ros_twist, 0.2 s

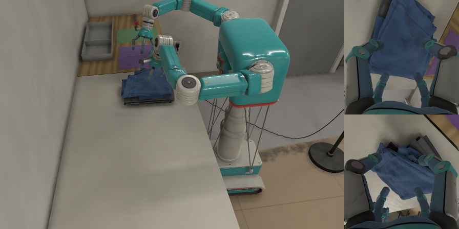R 558 -221 186, 27 35 -90, -96 11 -25, 84, tips 0 -52 123, 46 0 123, 0 45 123, -44 0 123. L 509 3 185, 31 -28 -91, 90 -22 37, 83, tips 0 51 123, 47 0 124, 0 -45 123, -43 0 123. Base. Camera 477 1123 946, -5 -72 -69, -100 7 0

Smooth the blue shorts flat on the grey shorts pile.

right_twist: {linear: {x: -0.008, y: 0.009, z: -0.012}, angular: {x: 0.16, y: 0.18, z: -0.23}}
right_gripper: {position: 0.066}
right_thumb: {thumb_x: 0.000, thumb_y: 0.028, thumb_z: 0.000}
right_index: {index_x: -0.036, index_y: 0.000, index_z: 0.000}
right_middle: {middle_x: 0.000, middle_y: -0.036, middle_z: 0.000}
right_ring: {ring_x: 0.035, ring_y: 0.000, ring_z: 0.000}
left_twist: {linear: {x: -0.023, y: -0.052, z: -0.019}, angular: {x: -0.10, y: 0.09, z: -0.30}}
left_gripper: {position: 0.065}
left_thumb: {thumb_x: 0.000, thumb_y: -0.026, thumb_z: 0.000}
left_index: {index_x: -0.033, index_y: 0.000, index_z: 0.000}
left_middle: {middle_x: 0.000, middle_y: 0.038, middle_z: 0.000}
left_ring: {ring_x: 0.036, ring_y: 0.000, ring_z: 0.000}
cmd_vel: {linear: {x: 0.000, y: 0.000}, angular: {z: 0.00}}
